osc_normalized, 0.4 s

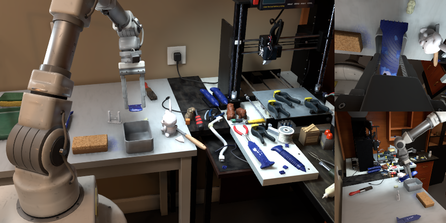R 394 -230 121, -34 0 -94, 0 -100 0, 44. Camera -650 -162 675, 86 -14 -49, -17 -99 -1

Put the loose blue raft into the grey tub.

[-0.248, 0.001, -0.079, -0.002, 0.061, 0.001, -0.04]
